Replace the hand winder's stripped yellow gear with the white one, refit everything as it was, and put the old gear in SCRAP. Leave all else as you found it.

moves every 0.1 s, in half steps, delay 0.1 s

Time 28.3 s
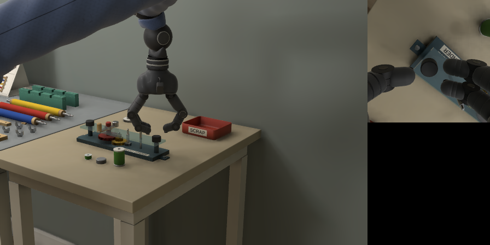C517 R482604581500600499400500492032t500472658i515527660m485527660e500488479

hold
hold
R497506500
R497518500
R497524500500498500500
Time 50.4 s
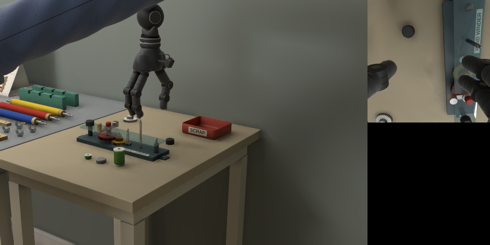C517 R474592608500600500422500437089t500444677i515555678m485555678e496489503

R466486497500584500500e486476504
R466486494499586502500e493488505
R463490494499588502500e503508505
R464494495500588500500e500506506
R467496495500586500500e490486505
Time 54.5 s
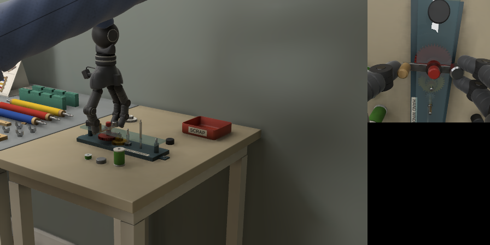C517 R444605604500600499555501584073t500452676i515549678m485546678e492488513

R497468500
R496470499
R496480499
hold
hold
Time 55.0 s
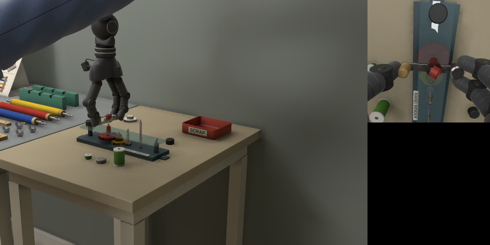C517 R443600604500600500555500584073t500452676i515549678m485546678e491485511

hold
R494488498t500525495i500479497m500482497
R489480491500498500500t500523496i500481497m500485498
R474482478501492498500t500521497i500483498m500486498e498486487
R459494462500486500500t500519497i500484498m500487498e499490486
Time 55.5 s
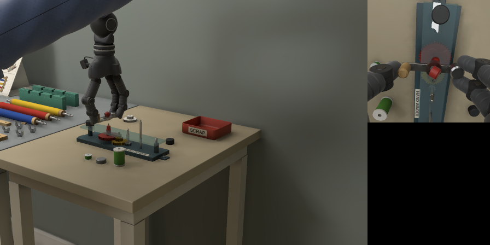C517 R441597602500600500553500585073t500452676i515549678m485546678e490483510

R439516445500480500500t500518497m500488498e505502488
R430536434500476500500t500518498i500485499m500488499e510516495
R430550434500476500500t500517498m500489499e512524505
R438560441499478502500e512532513
R454558458499486502500t500516498i500485498e510532516
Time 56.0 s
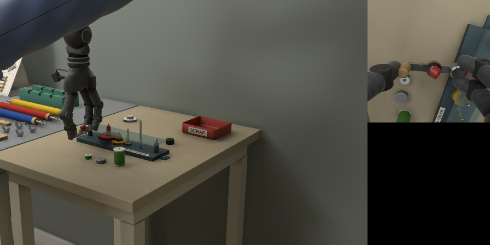C517 R425608587501600500534499594073t500452676i515549678m485546678e492486510

R473550474499492502500
R486534488
R493520496
R497506500
R497500500
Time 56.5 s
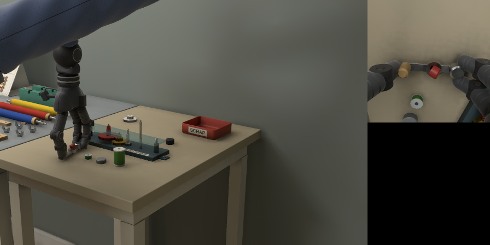C517 R421617583500600500531500595073t500451676i515549678m485546678e493491513

hold
R497498500
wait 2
Rt500508499i500493499m500495499
R497498500500498500500t500501500i500500501m500500501
Rt500499500i500501500m500502500
R497496500t500497500i500503500m500503500
R497486500t500497500i500503500m500504500
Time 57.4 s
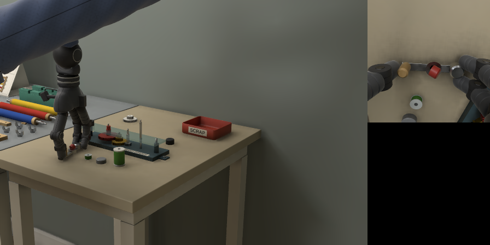C517 R421617583500600500530500595078t500449676i515552678m485548678e493491513

R497474500t500501500i500500499m500495495
R497462500t500501500m500488486
R497456500500498500500i500500499m500487484
R497460503500484500500i500501500m500489487e492474485
R496470507498464499500m500490494
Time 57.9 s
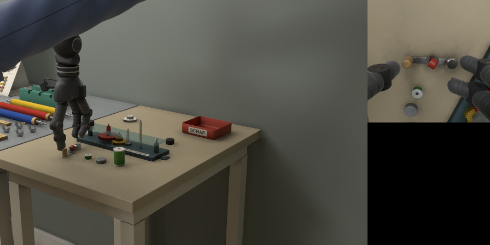C517 R421608583500600500526500597072t500449676i515552677m485534662e492486510

R496484517500436500500m500490498
R494496522500414500500m500488499e492492512
R494506522500406500500t500511499i500491500m500497498e490494518
R494510522501406498500t500502500i500497500m500498500e491498519
R496520520501412498500t500507492i500490493m500497501e496508520
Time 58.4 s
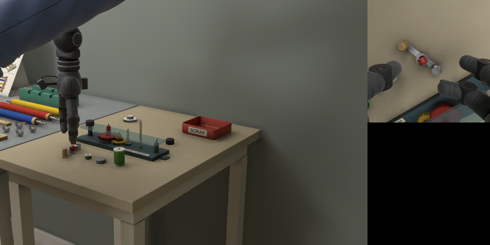C517 R421608589500600500453500588058t500455676i515548678m485523659e488483514

R496526517500422500500t500508487i500488485e494510522
R495528512500448500500t500510484i500487484m500497500e500516518
R496524505500476500500t500511489i500489489e504516511
R497516500i500490496
Rt500505499i500490499
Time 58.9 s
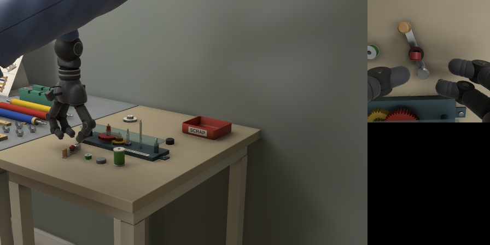C517 R420615591500600499422501562034t500468659i515530660m485520660e487485519

Rt500504500i500489500
Rt500505500i500495499
Rt500506500i500496500
Rt500505500
Rt500505500
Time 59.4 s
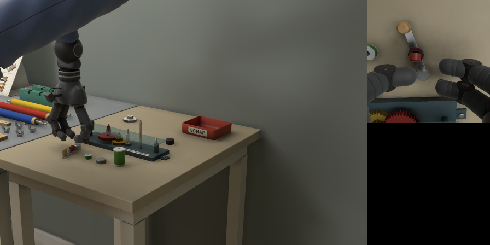C517 R420615591500600499422501563022t500475659i515521660m485520660e487485519

Rt500503498i500497498m500497498
R497506500501498498500t500508495i500492496m500492496
R496514499t500501499i500498499m500499500
R493512496500498500500t500499502i500502502m500503502
R491506495i500504502
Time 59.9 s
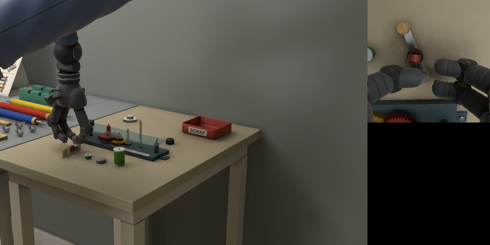C517 R420617591500600500421501562014t500480657i515517659m485517659e488487520

R491500492
R491496492
R491494492
R491496492
R492496491
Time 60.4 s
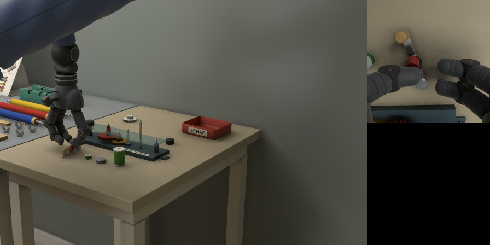C517 R418617589500600500421500561018t500479659i515519660m485520660e488487520

R492494491
R494486495
R498480496500494500500
R508478488500474500500e505484473
R516482479500456500500e510484464
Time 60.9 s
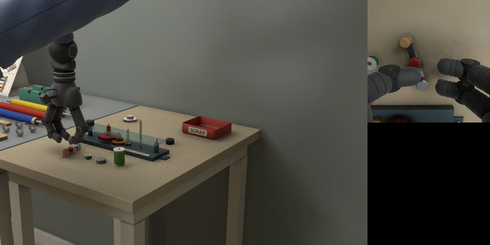C517 R418614587500600500416500555018t500479659i515519660m485520660e488484517

R516492479500456500500e513496469
R510504482500466500500e511504481
R505506491500482500500
R498500499500494500500
hold
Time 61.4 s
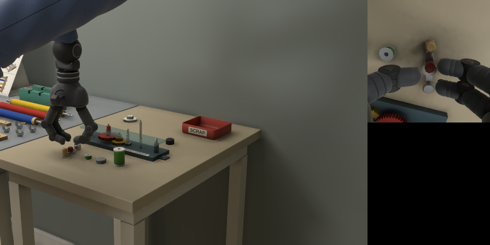C517 R421614583500600500405500532018t500479659i515519660m485520660e490483512

hold
R498508499
R500520497
R500526497
R498524499
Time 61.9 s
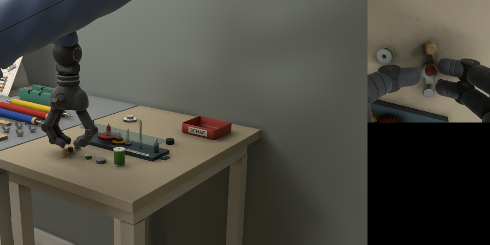C517 R421617583500600500405500532018t500479659i515519660m485520660e490486513

R497514500
hold
hold
Rt500506500i500496500m500496500
Rt500507500i500495500m500495500
Rm500495500
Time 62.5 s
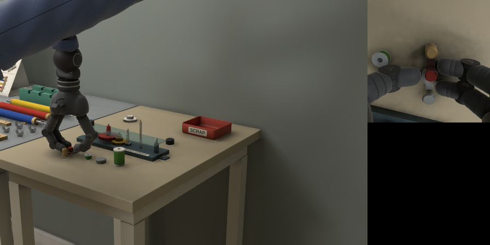C517 R421620583500600500405500532014t500481659i515518660m485518660e491487514

Rt500504500i500495500m500495500
Rt500503500i500495500m500495500
Rt500503500i500495500m500495500
Rt500499500i500500499m500499500
Rt500500498i500500499m500499499
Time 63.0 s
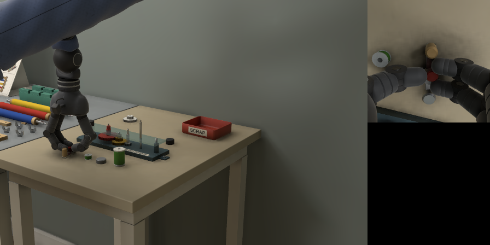C517 R421619583500600500405500532003t500486659i515512660m485512661e491487514

hold
Rt500503499i500498500m500498499
hold
Rt500502500
hold
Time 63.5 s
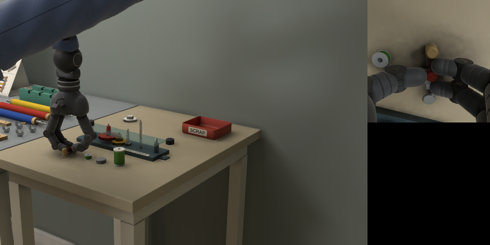C517 R421620583500600500405500532003t500486659i515512660m485512660e491487514

R497496500
R497484500
R497472500500498500500
R497464500500496500500e493476483
R495462503500488500500e491474486
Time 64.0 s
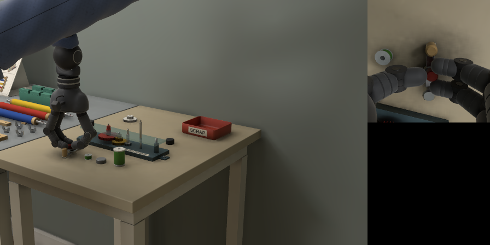C517 R421616583500600500405500531003t500486659i515512660m485512660e490484512

R486468509500458500500e487478499
R480482514500430500500e485486514
R476496519500410500500e481488525
R472506520500402500500
R472516520501398498500
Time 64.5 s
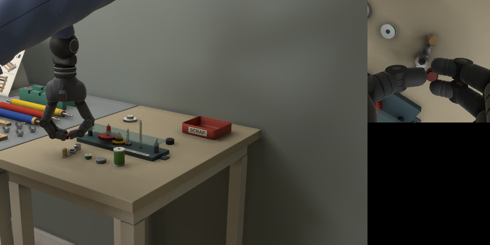C517 R418611586500600499403500475003t500486659i515512660m485512660e485479517

R472526520503400500500e484508539
R477532517502420501500e485510535
R485534511500444500500e492518530
R490528505500468500500
R494520500
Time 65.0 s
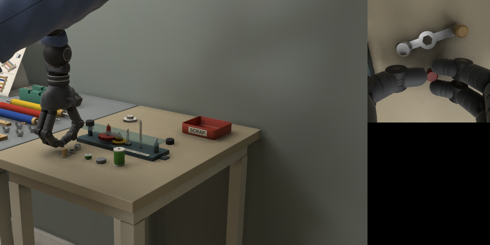C517 R412619591500600499443500418003t500486659i515512660m485512660e481482526

R497510497
hold
R497498500
hold
hold
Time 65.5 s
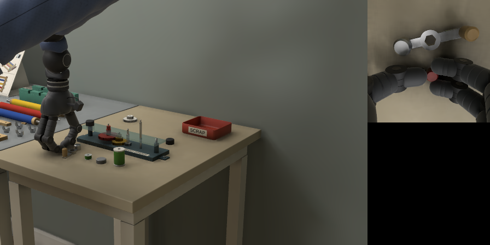C517 R412622591500600500445500416003t500486659i515512660m485512660e482483527

hold
Ri500499499
Rt500499499i500502499m500501499
Rt500495500i500505500m500505500
Rt500494500i500507500m500507500
Rt500495500
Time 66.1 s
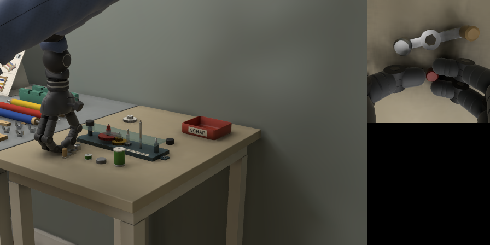C517 R412622591500600500445500416011t500482659i515516660m485516660e482483527

R498496499
R498486499m500501500
R497472500t500497500i500503500m500503500
R499462504500508500500t500492500i500508500m500508500
R502456510500522500500
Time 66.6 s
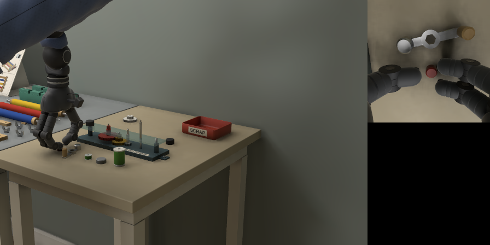C517 R412617591500600500443500418022t500477658i515522660m485522660e482480525

R510454519500552500500e499482483
R516454530498582499500e502486486
R521458537498598499500e504498493
R521466537498604499500e505508497
R523472538500606500500e506510500
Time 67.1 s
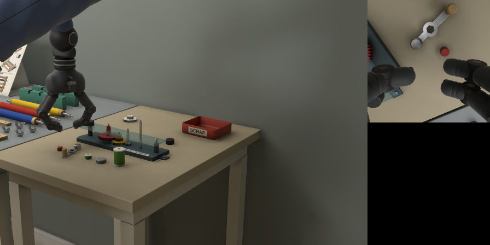C517 R417606599500600499403500477032t500472658i515527660m485527660e481478522

R523476538501608498500e507514504
R523478538500606497500e508516507
R523482538498606499500e506520511
R523486538500606500500e506522511
R521490537501606498500e508524512
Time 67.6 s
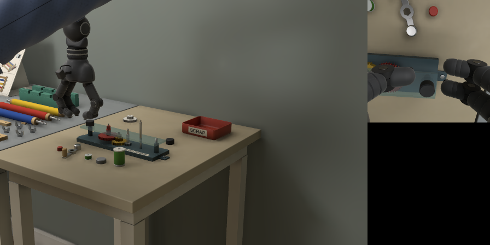C517 R424601609500600500428500569032t500472658i515527660m485527660e483481524

R521500534500600497500e500514516
R518506531500590500500e488494514
R510512522500562500500e492498512
R504514511501532498500e501510508
R500512503501512498500
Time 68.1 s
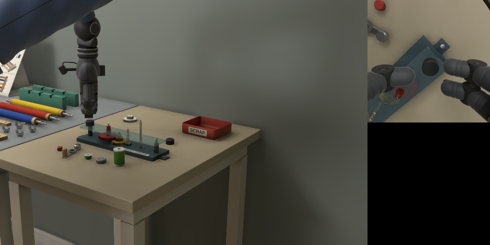C517 R429604616500600499487501599032t500472658i515527660m485527660e482483528

hold
hold
hold
R497508500
R496520499500498500500
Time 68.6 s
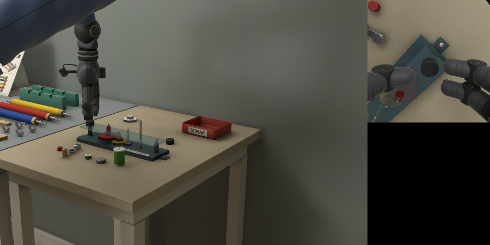C517 R429605616500600500488500599032t500472658i515527660m485527660e482484528

R496524499
R497522500500498500500
R497514500
Rt500505500i500496500m500495500
Rt500511500i500489500m500489500
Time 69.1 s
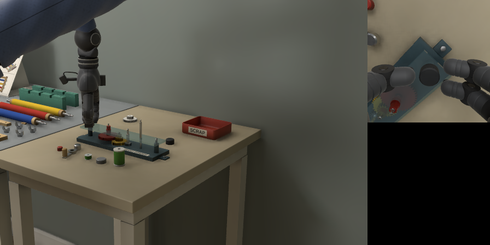C517 R429610616500600500487500599031t500473658i515526660m485526660e483487529

Rt500505499i500497499m500497499
R498498499500502500500t500501500i500498500m500497500
Rt500498500i500499500m500499500
Rt500505497i500493498m500492497
Rt500512493i500487495m500487494
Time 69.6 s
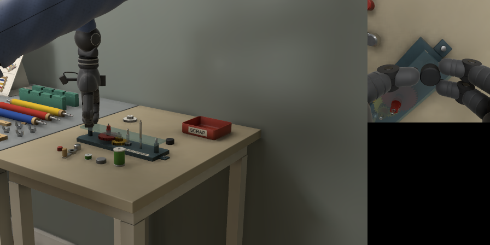C517 R429610616500600500488500599018t500478658i515519660m485519660e483487529

Rt500516491i500486493m500486493
hold
R496496499501494498500i500486494m500486494
R497496500500460500500t500515493e493488502
R497496500498424499500t500514493
R497498500498404499500i500487493m500487493
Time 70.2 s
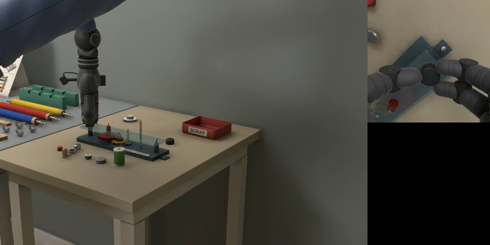C517 R429610616500600500469500595014t500480657i515517660m485517660e482484529

R497498500500400500500t500512494i500488494m500488494e485478503
R497498500500400500500t500511495i500490495m500490495
R497498500500400497500t500510495
R497498500500398497500t500509495m500491495e479474506
R497498500498400499500i500491495
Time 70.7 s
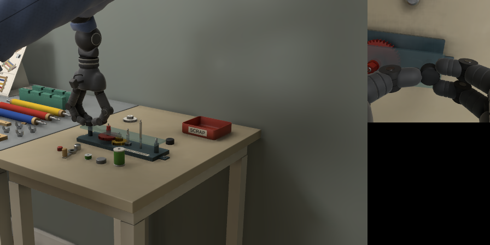C517 R429610616500600500405500532014t500480658i515517660m485516660e477478529

R497498500500400500500e478474504
R497498500501400498500t500509496
R497498500501400498500
R497498500501402498500e476476506
R497498500501404498500t500508496i500492496m500493496
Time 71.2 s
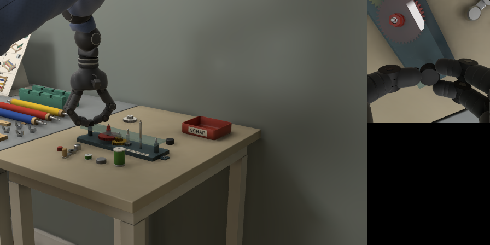C517 R429610616500600500418500443015t500479658i515517660m485516660e471470530

R497498500501434498500t500504499i500497499m500497499
R497498500500472500500t500499500i500501500m500501500
Rt500498500i500502500m500502500
Rt500497500i500503500m500503500
R497498497t500496500i500504500m500504500
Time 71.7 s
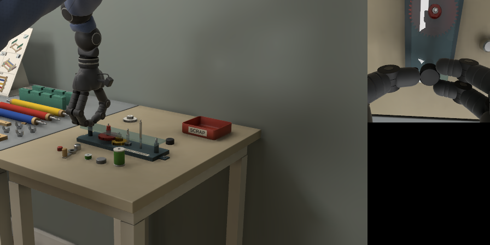C517 R429610616500600500446500416018t500477658i515519660m485518660e470468530

R495496496t500493501i500507500m500509500
R491496495t500495500i500506500
R488498492t500498500m500505500
R481498494i500502500
R476498497
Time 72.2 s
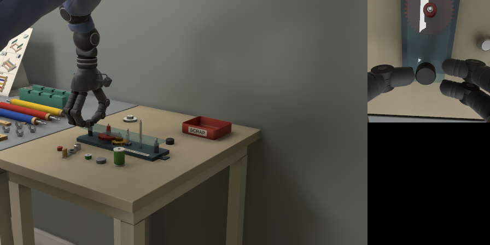C517 R428610615500600500446500416032t500471658i515526660m485526660e470468530

R470498495t500502500
R468498491e491496508
R472498484t500505499
R477498480t500506499
R480498496500502500500
